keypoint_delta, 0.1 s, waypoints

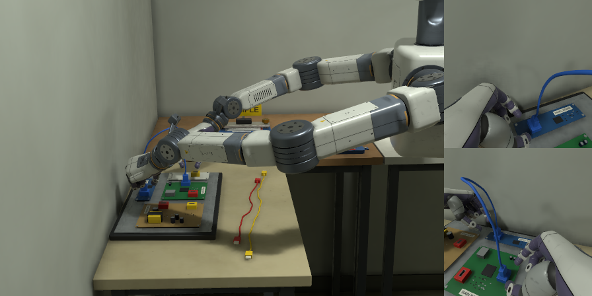R -110 602 1757, -6 78 -63, -100 -7 0, 15, tips 16 25 124, 15 69 125, 6 43 74, -10 41 66, -21 39 59. L -223 600 1617, 2 80 60, 99 4 -9, 16, tips 15 -25 124, 15 -68 125, 6 -44 74, -10 -41 65, -22 -40 59. Base. Camera 678, -1 30 95, 100 3 0

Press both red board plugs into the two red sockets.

R520483492498520529507522530t499502500i500499499m500500500r500499500l500500500 L526484488495519471504519472t500499500i500501500m500500500r500501501l501500500 B500500500
